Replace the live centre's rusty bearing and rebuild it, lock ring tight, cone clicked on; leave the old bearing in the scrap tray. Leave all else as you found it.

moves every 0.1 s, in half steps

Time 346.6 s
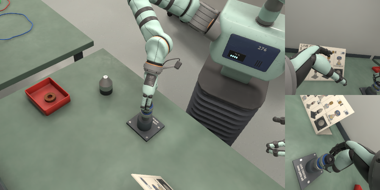C549 R517666382500600501476501403038t512514604i520565605m505565605e501599472 L586617324426555539551508586080t513510603i518411604m503411605e685644341

R500496500500406498500
R500496500498408498500
R500498500500406498500
R502498500500404498500
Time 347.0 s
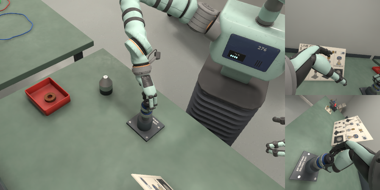C549 R516666382499600501545501411038t512514604i520565605m505565605e499605472 L586617324426555539551508586080t513510603i518411604m503411605e685644341

R504496501499402496500
R504496501499406496500
R506496499502414498500e492552432
R506496501502428500500e491578439
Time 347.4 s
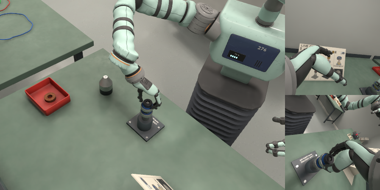C549 R516665382499600500589500455038t512514604i520565605m505565605e497612461 L586617324426555539551508586080t513510603i518411604m503411605e685644341

R502500502502446500500e493586448
R501500504500466498500e497566462
hold
hold
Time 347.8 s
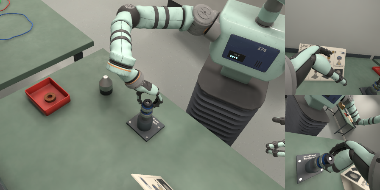C549 R516665382500600499599500488038t512514604i520565605m505565605e496625455 L586617324426555539551508586080t513510603i518411604m503411605e685644341

hold
hold
hold
Rt501503500i500497500m500497500
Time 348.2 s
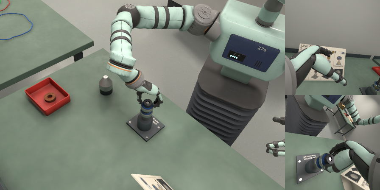C549 R517665382500600500599500488038t512514604i520565605m505565605e496625454 L586617324426555539551508586080t513510603i518411604m503411605e685644341

R502498502500502500500t501505500i500495500m500495500
R502496502500504500500t500505500i500495500m500495500
R502496502500506500500t500505500i500495500m500495500
R502496502500506500500t500499500i500495500m500495500
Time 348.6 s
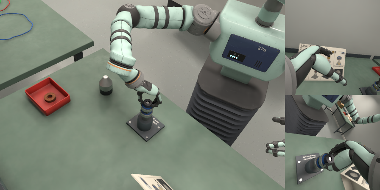C549 R517665382500600500599500485028t512518605i520559606m505559605e496625455 L586617324426555539551508586080t513510603i518411604m503411605e685644341

R502496502500508500500t501505499i500498499m500498499
R502498502500518500500t501514497i499495499m500496498
R500498502500530500500t502521494i499492498m500493497
R502496502500550500500i499492498
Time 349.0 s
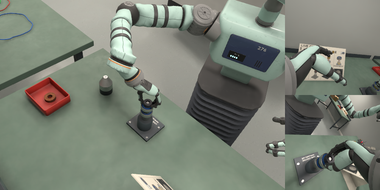C549 R516666382500600500594500467025t512520604i520558605m505558605e495625458 L586617324426555539551508586080t513510603i518411604m503411605e685644341

R502496502500570500500t503521494i499490497m499490497
R502496502500584500500
R502496502500592502500
R502496502498596500500
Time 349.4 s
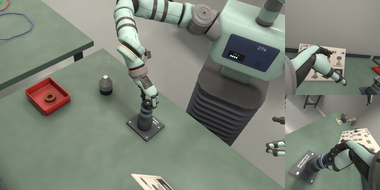C549 R516666382500600501555501416024t512520604i521557605m504557605e495620471 L586617324426555539551508586080t513510603i518411604m503411605e685644341

R502496500498596500500
R502496502500596500500
R502496502500596500500
R502496500498596500500
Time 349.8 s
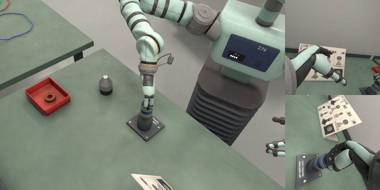C549 R516666382501600501485501401024t511520604i520557605m504556605e496615476 L586617324426555539551508586080t513510603i518411604m503411605e685644341

R502496500498596502500
R502496500500596502500
R502496500500598502500
R502496500500598502500e512480412
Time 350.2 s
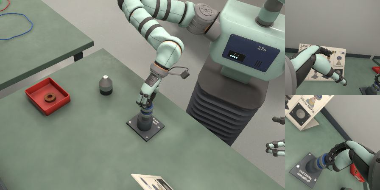C549 R516666382502600500422501437024t511520604i520557605m504557605e496614464 L586617324426555539551508586080t513510603i518411604m503411605e685644341

R502496500500596502500
R500496500503594504500t505520494m501492497
R502498500502590502500e545438414
R506500499502574502500e574388425
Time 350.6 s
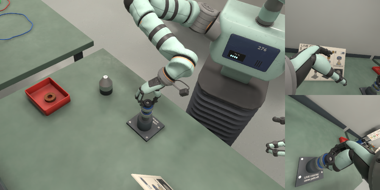C549 R517666382502600499400502500024t511521604i521557605m505558605e503604447 L586617324426555539551508586080t513510603i518411604m503411605e685644341

R504498501502560502500e598372433
R500496502502554502500e605392440
R498494500502548502500t506518495i497488497m500490497e596426446
R498494500500542502500e579454453
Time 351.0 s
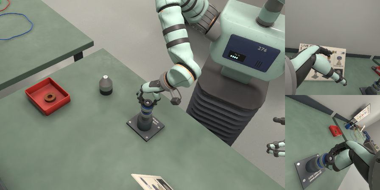C549 R517666382501600500408501538024t512521604i520558605m505558605e523581435 L586617323426555539551508586080t513510603i518411604m503411605e685644341

R498494500500528502500e553476466
hold
hold
hold
Rt504518495i499490498m500492497
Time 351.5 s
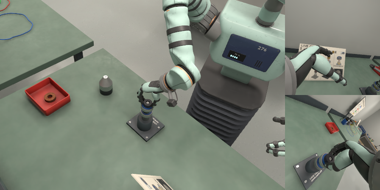C549 R516666382501600500411501546024t513520604i520557605m505557605e529578431 L586617324426555539551508586080t513510603i518411604m503411605e685644341

R500496500500496502500t502508498i499496499m500496499
R500496500500494502500t500499500i500501500m500501500
R500496500500492500500t500499500
R500496500500482500500t500498500i500501500m500501500
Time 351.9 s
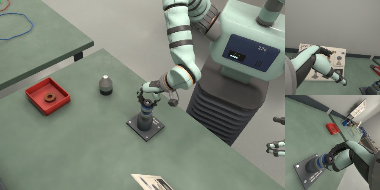C549 R517666382500600500409500542028t512519604i520559605m505559605e529578432 L586617324426555539551508586080t513510603i518411604m503411605e685644341

R500496500500468500500t500498500i500502500m500502500
R500496502500448500500t500496500i500504500m500503500
R501496504500430500500t500496500i500505500m500505500e442522551
R501498504500416500500i500503500e419544570
